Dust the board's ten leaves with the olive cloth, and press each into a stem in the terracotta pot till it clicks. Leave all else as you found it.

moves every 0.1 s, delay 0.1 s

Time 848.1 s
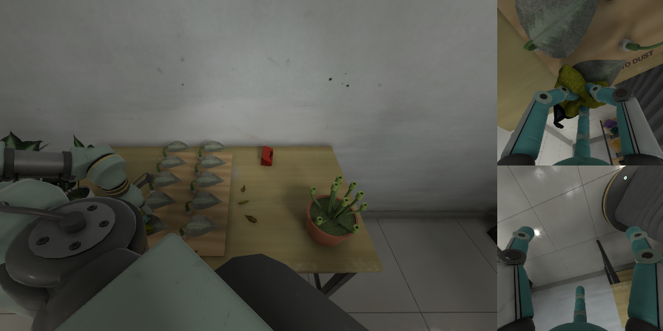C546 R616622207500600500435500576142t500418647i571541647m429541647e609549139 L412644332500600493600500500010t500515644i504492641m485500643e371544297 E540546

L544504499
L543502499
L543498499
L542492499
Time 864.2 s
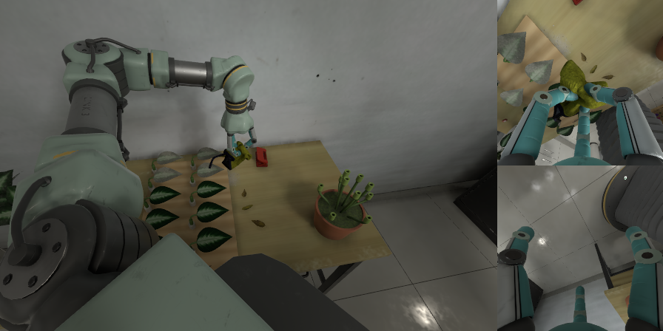C546 R618620206501600500435500576142t500418647i571541647m429541647e612548137 L489611379501600499600499501010t500515644i503492641m484500643e427538352 E540546

L506496497501501501500
hold
hold
hold
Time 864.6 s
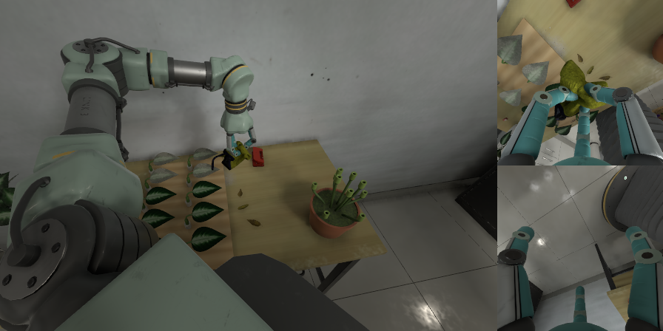C546 R615622207499600500435499576142t500418647i571541647m429541647e606548138 L486610379499600500600501500010t500515644i503492641m484500643e421538354 E540546

hold
hold
hold
hold
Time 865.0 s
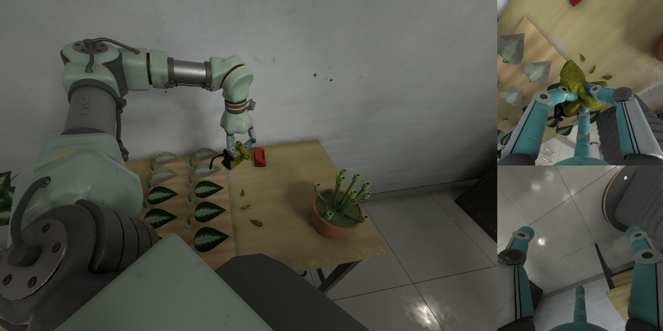C546 R616621207500600500435500576142t500418647i571541647m429541647e608548138 L487611379500600500600500500010t500515644i503492641m484500643e423538353 E540546

hold
hold
hold
hold
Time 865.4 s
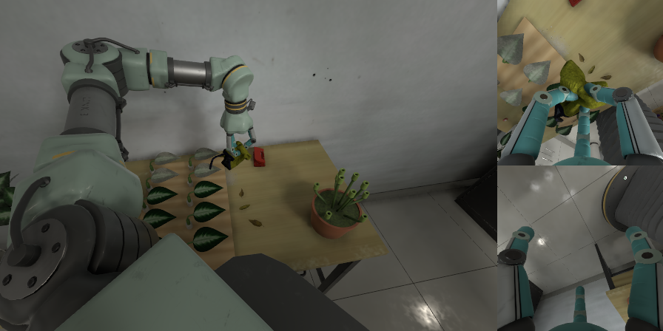C546 R616621207500600500435500576142t500418647i571541647m429541647e608548138 L487611379500600500600500500010t500515644i503492641m484500643e422538353 E540546

hold
hold
hold
hold
hold
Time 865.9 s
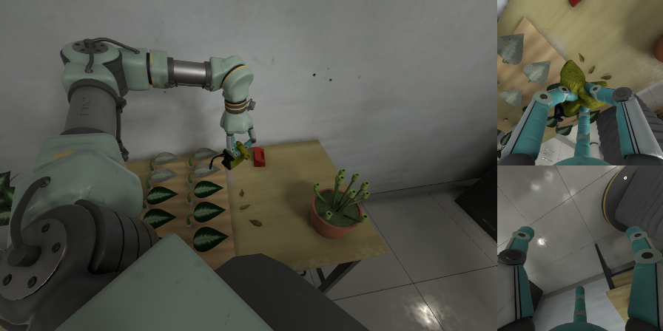C546 R616621207500600500435500576142t500418647i571541647m429541647e608548138 L487611379500600500600500500010t500515644i503492641m484500643e423538353 E540546

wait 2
L484498500500499500500
L466497500500498500500
L443496501500496500500
L430495501500496500500
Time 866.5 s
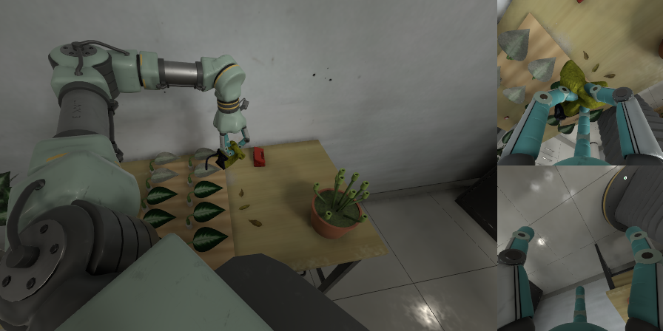C546 R615621207500600500435500576142t500418647i571541647m429541647e607548138 L476610379500600500600500502010t500515644i503492641m484500643e413539349 E540546

L421495501500496500500
L420495501500496500500
L420496501500496501500
L421497501500496501500
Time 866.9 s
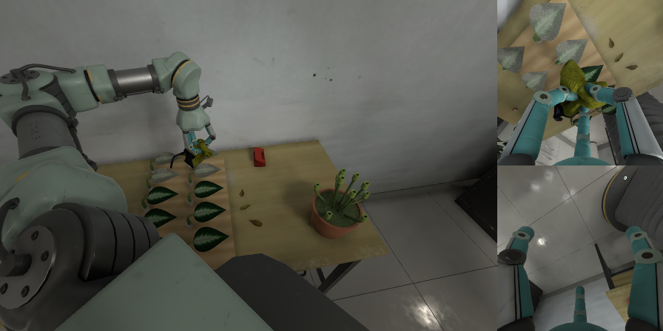C546 R616621207500600500435500576142t500418647i571541647m429541647e608548138 L452609380501600500600499507010t500515644i504492641m485500643e398545339 E540546

L421497501501497501500
L421498501501497501500
L425498501500497501500e478520468
L430499501500496501500
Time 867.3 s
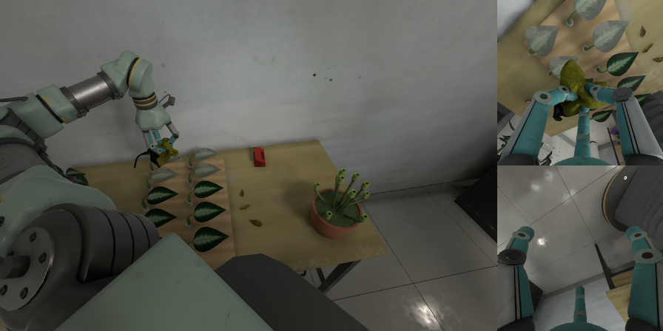C546 R616621207500600500435500576142t500418647i571541647m429541647e608548138 L423608380501600500599499511010t500515644i504492641m485500643e384555324 E540546

L441500501500496501500
L451502501500497501500
L464504500500498501500
L474508500
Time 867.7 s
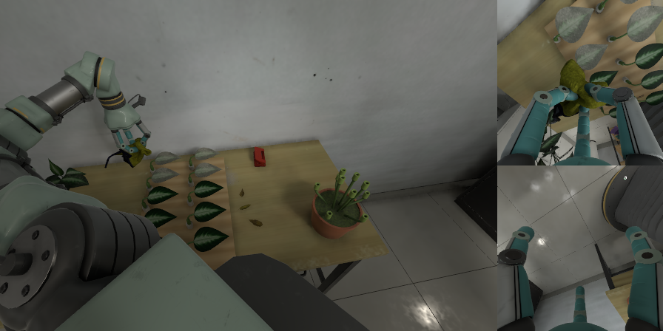C546 R616621207500600500435500576142t500418647i571541647m429541647e609548138 L402609381501600500599499516010t500515644i504492641m485500643e379559316 E540546

L485520500e499511495
L493533499e500514496
L499540499501499500500e501515498
L500537499e501512498
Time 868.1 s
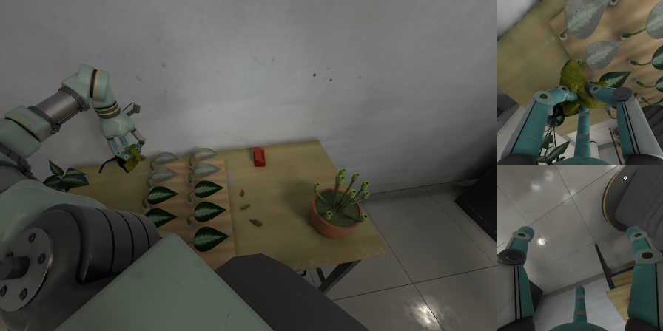C546 R616621207500600500435500576142t500418647i571541647m429541647e609548138 L397620381500600500599500517010t500515644i504492641m485500643e379563313 E540546

L500524499
R500499499
hold
hold
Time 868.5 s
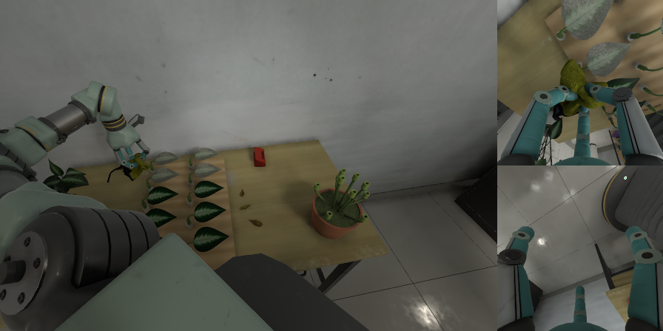C546 R616621207500600500435500576142t500418647i571541647m429541647e609548138 L397626381500600500599500517010t500515644i504492641m485500643e379565313 E540546

hold
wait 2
L500514499
L501529499
L506540500
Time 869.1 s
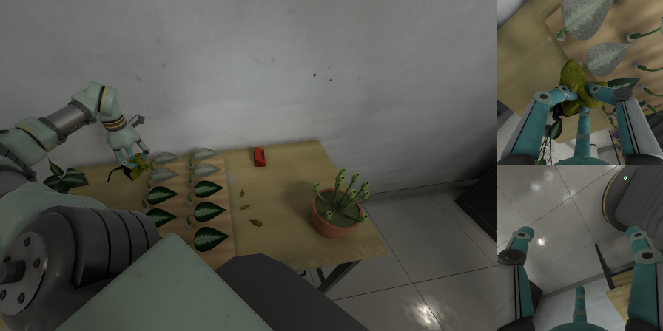C546 R616621207500600500435500576142t500418647i571541647m429541647e609548138 L397627381500600500599500517010t500515644i504492641m485500643e379565313 E540546

L514538502e507499513
L526528504e509488519
L535515505e511478524
L541506505e515474529
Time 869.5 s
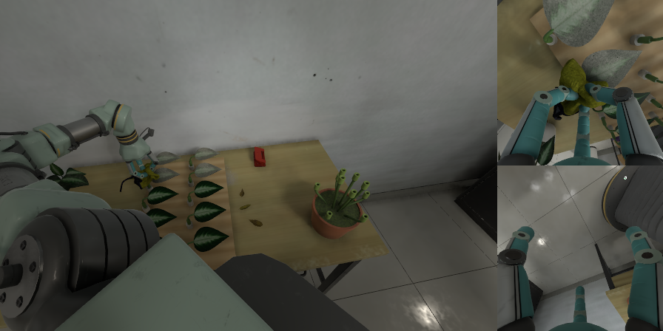C546 R616621207500600500435500576142t500418647i571541647m429541647e609548138 L401642382500600500599500517010t500515644i504492641m485500643e381565317 E540546

L544502505e518474530
L544503506e522476531
L544503506
L543501507
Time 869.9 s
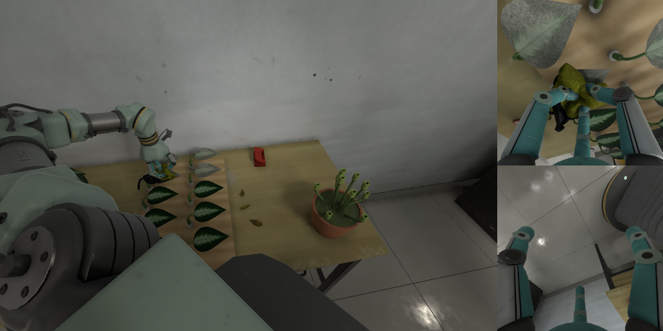C546 R616621207500600500435500576142t500418647i571541647m429541647e609548138 L417644385500600500599500517010t500515644i504492641m485500643e387556328 E540546

L542497506e525488525
L541491506
L539488505
L540492506
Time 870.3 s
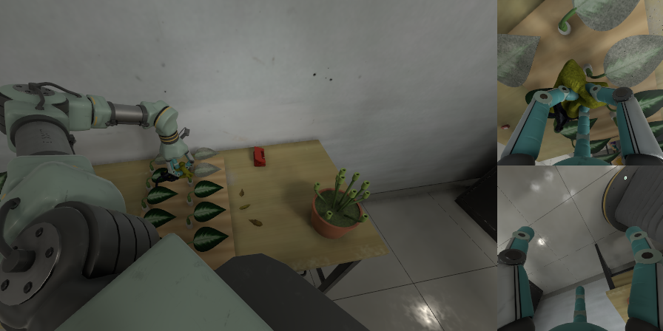C546 R616620207500600500435500576142t500418647i571541647m429541647e608548138 L432643387500600500599500517010t500515644i504492641m485500643e396550337 E540546

L541500506
L542504506
L543503506
L544502506
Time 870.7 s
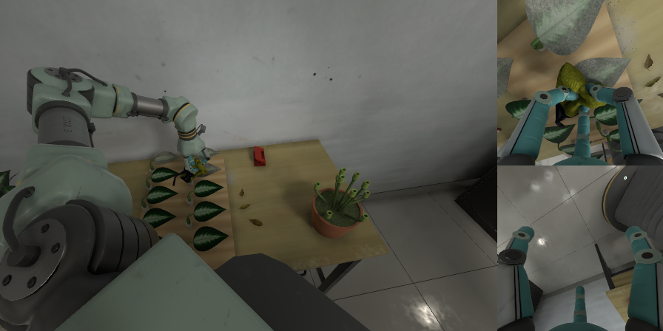C546 R616620207500600500435500576142t500418647i571541647m429541647e608548138 L447642390500600500599500517010t500515644i504492641m485500643e407546345 E540546

L543503506
L543502507
L542499506
L539486506
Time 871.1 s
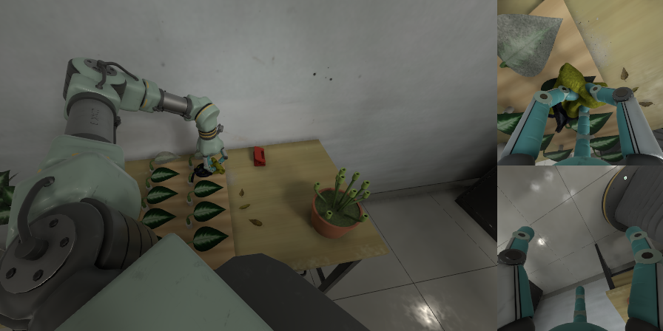C546 R616620207500600500435500576142t500418647i571541647m429541647e608548138 L463644392500600500599500517010t500515644i504492641m485500643e420545353 E540546

L534473505e512509506
L530456505e505502502
L524446504e504492501
L517434503
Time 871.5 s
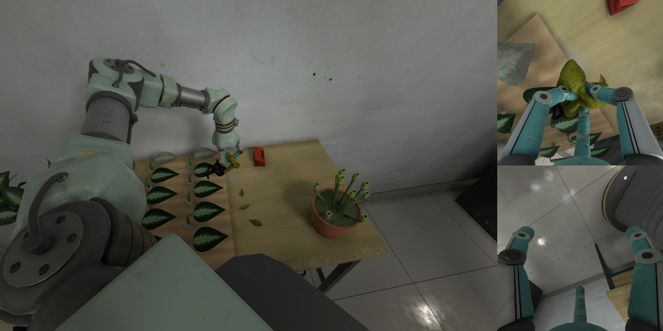C546 R616621207500600500435500576142t500418647i571541647m429541647e608548138 L478634395500600500598500517010t500515644i504492641m485500643e426545355 E540546

L505432502
L477445503
L449466505
L428486506
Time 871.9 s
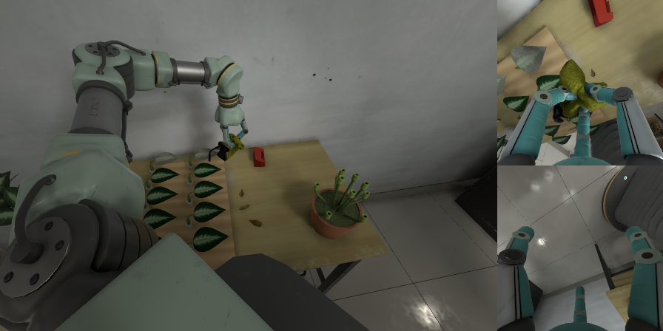C546 R616621207500600500435500576142t500418647i571541647m429541647e608548138 L479614396500600501599500517010t500515644i504492641m485500643e424538354 E540546

L421495507
L420499507
L421500507
L423500507
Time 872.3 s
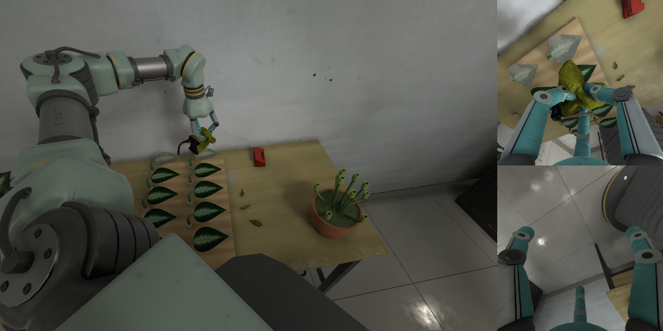C546 R616621207500600500435500576142t500418647i571541647m429541647e608548138 L452610399501600500599499517010t500515644i504492641m485500643e407541345 E540546

L423499507
L424498507
L425499506
L431499505
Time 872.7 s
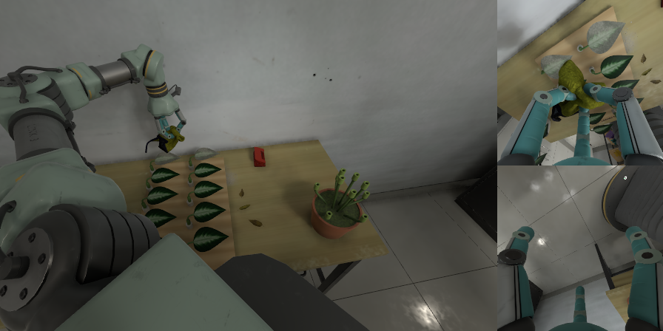C546 R616621207500600500435500576142t500418647i571541647m429541647e608548138 L424611401501600500598499517010t500515644i504492641m485500643e396547337 E540546

L439499504
L451501504
L461505503
L473516502
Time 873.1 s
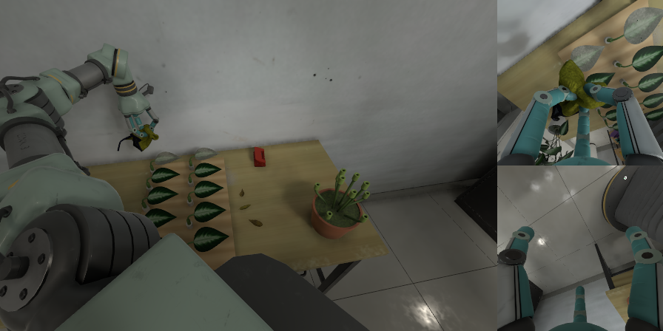C546 R616621207500600500435500576142t500418647i571541647m429541647e609548138 L399611404501600500598499517010t500515644i504492641m485500643e393549333 E540546

L482528501
L490535500
L496534499
L499522499
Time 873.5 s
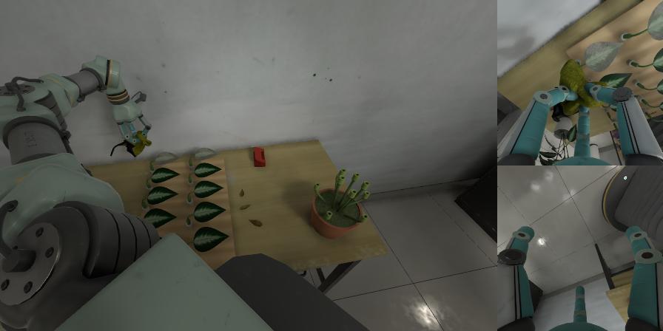C546 R616621207500600500435500576142t500418647i571541647m429541647e609548138 L393620404500600500599500517010t500515644i504492641m485500643e394550335 E540546

hold
L500500499
hold
hold
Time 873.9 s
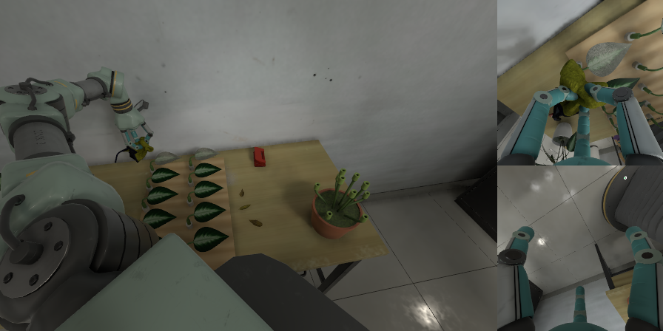C546 R616621207500600500435500576142t500418647i571541647m429541647e608548138 L393626404500600500599500517010t500515644i504492641m485500643e395550336 E540546

hold
hold
hold
hold
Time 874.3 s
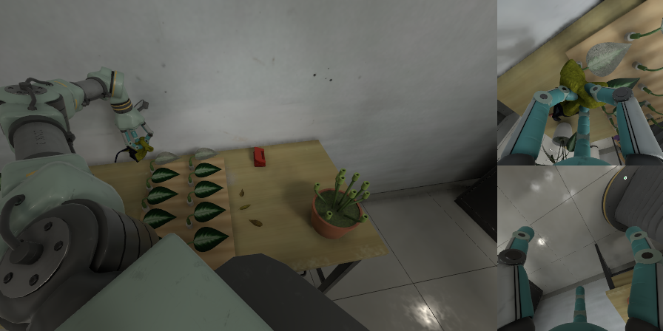C546 R616621207500600500435500576142t500418647i571541647m429541647e608548138 L393626404500600500599500517010t500515644i504492641m485500643e395550336 E540546

L500513499
L501528499
L506539499e515510512
L514539501e517513513
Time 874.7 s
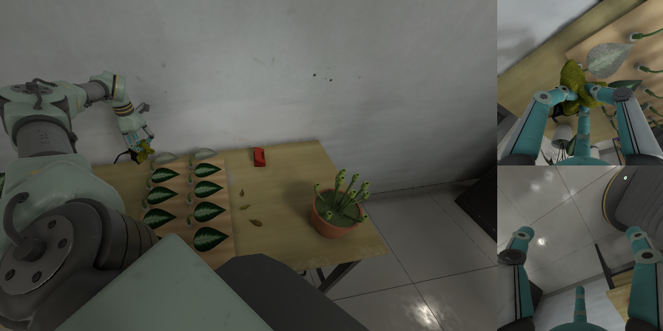C546 R616621207500600500435500576142t500418647i571541647m429541647e609549138 L393633404500600500599500517010t500515644i504492641m485500643e398552339 E540546

L525529503
L535516505
L541506506
L543502506
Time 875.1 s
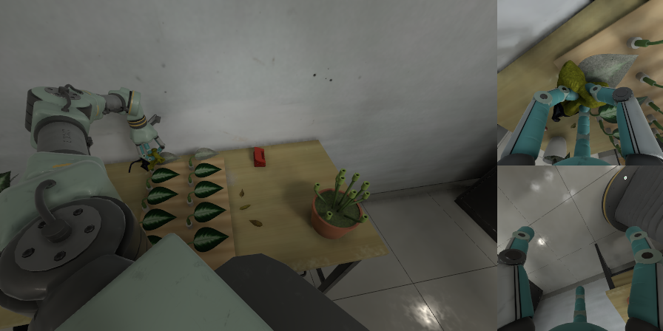C546 R616621207500600500435500576142t500418647i571541647m429541647e609548138 L400643406500600500598500517010t500515644i504492641m485500643e402554341 E540546

L544502505
L544503506
L543502506
L542499506
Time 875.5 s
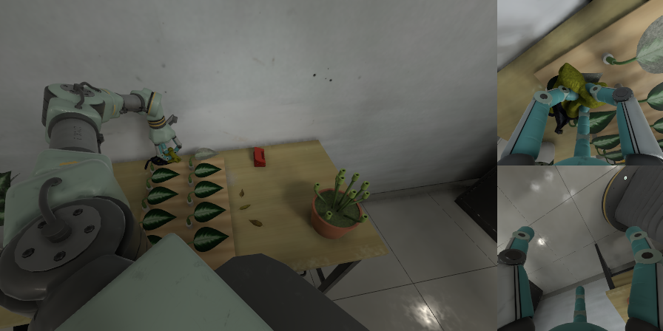C546 R616621207500600500435500576142t500418647i571541647m429541647e608548138 L418645409500600500599500517010t500515644i504492641m485500643e409555347 E540546

L540491506
L539486506
L539490505
L540499505
